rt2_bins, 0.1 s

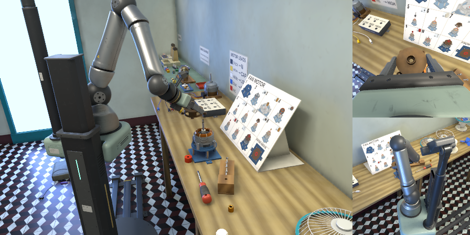R 105 -408 184, 64 -42 -64, -54 -84 0, 79. Base. Camera -994 -691 610, 88 29 -38, 29 -96 -7

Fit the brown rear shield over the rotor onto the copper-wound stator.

0 120 121 133 128 128 114 86 128 128 128
